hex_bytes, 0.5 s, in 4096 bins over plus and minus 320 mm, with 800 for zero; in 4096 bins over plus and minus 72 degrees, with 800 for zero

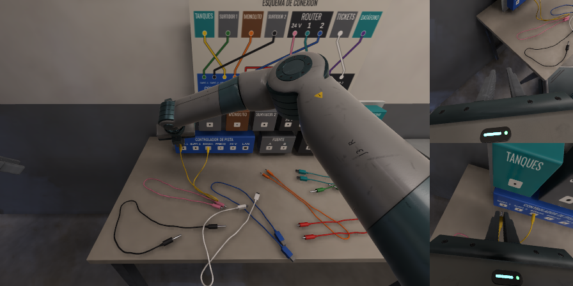R -148 453 618, -9 81 58, 99 -1 16, 11. L -554 345 361, 33 82 47, 82 -1 -57, 30. Base. Head 0 36. Camera 589, 0 59 81, 100 0 0

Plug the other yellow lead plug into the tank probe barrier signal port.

5F17A39398A57036D7FFF800800800800800800C4D800800800800800
